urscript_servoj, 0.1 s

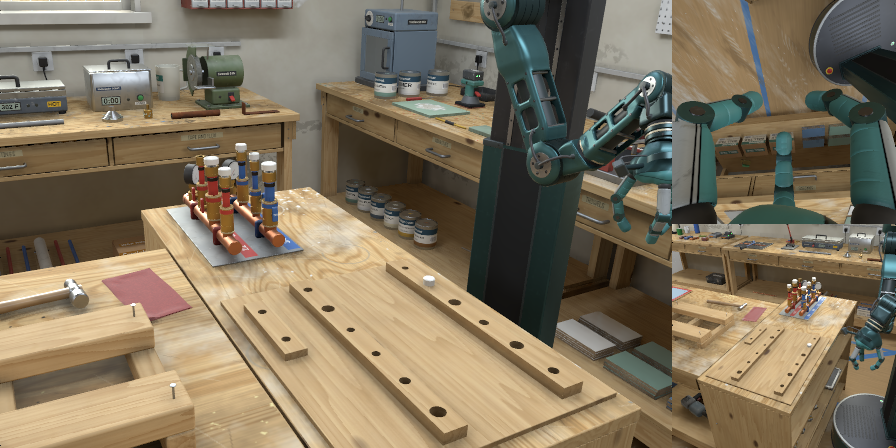R joints -79 23 117 -28 -106 -152, 209 393 174, 1 0 -100, -82 -57 0, 50, tips 0 -33 152, 29 17 153, -29 17 152. Torso joints 754. Base. Camera 1378 725 594, -68 -63 -37, -69 72 3
servoj([-1.3757, 0.3938, 2.0467, -0.4868, -1.8576, -2.6613])
rq_move(169)
set_thumb([0.000, -0.033, 0.152])
set_index([0.029, 0.017, 0.153])
set_middle([-0.029, 0.017, 0.152])
set_torso([0.754])
set_base([0.000, 0.000, 0.0000])

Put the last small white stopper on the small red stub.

servoj([-1.3749, 0.3929, 2.0487, -0.4862, -1.8580, -2.6620])
rq_move(168)
set_index([0.029, 0.017, 0.152])
set_middle([-0.030, 0.018, 0.152])
set_base([0.000, 0.000, -0.1093])
